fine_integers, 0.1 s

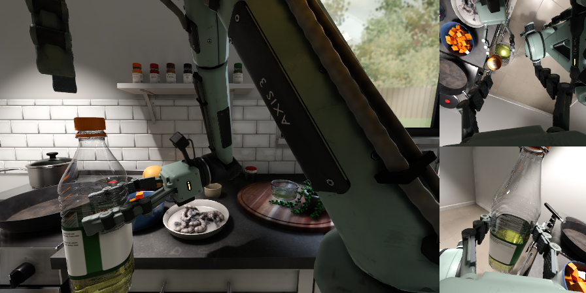R 444 -109 159, 21 96 -18, 98 -22 1, 79. L 404 -82 344, -1 0 -100, -99 11 1, 94. Camera 134 -66 292, 70 -70 -13, -71 -71 0
44448,-10898,15897,-15088,-12185,-12687,7907,40386,-8157,34439,20964,-23367,-96,9433

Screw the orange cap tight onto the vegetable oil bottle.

43989,-9984,14390,-14792,-12394,-12450,6968,42984,-9502,32689,21280,-23087,38,6103
